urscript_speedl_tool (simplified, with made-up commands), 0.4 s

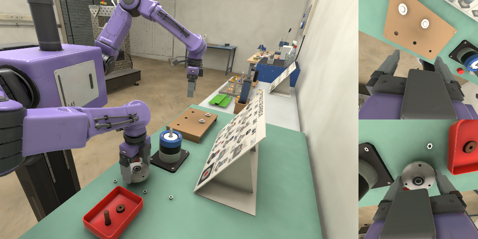R -114 453 479, 0 100 0, -51 0 -86, 86. L 80 291 866, 0 100 0, -17 0 -98, 94. Base. Camera 488, 3 46 89, 100 -7 0

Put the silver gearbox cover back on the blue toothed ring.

right: speedl(in_tool([0.000, -0.006, -0.057, 0.00, 0.00, -0.01]), a=5)
right: rq_move(50)
left: speedl(in_tool([0.000, 0.000, 0.000, 0.00, 0.00, 0.00]), a=5)
left: rq_move(0)
set_base([0.000, 0.000, 0.000])
